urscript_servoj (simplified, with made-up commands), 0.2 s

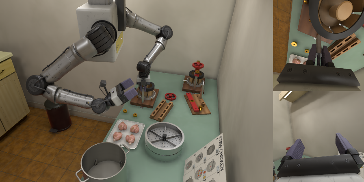R joints -59 10 25 139 -8 44 35, 199 -324 1256, 82 28 49, 28 -96 9, 94. L joints 67 27 -132 127 37 -67 -146, 221 123 967, 0 0 -100, 100 8 0, 17. Torso joints 668. Base. Camera 308 -1129 1757, -9 84 -54, 99 11 0
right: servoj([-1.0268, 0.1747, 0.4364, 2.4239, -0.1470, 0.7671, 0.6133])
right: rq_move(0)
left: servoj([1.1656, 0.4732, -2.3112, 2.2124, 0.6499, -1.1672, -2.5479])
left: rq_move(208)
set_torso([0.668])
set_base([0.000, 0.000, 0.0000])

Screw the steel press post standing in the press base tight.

left: servoj([1.1732, 0.4667, -2.3198, 2.2119, 0.6508, -1.1609, -2.5745])
left: rq_move(167)
set_base([0.000, 0.000, -0.0001])
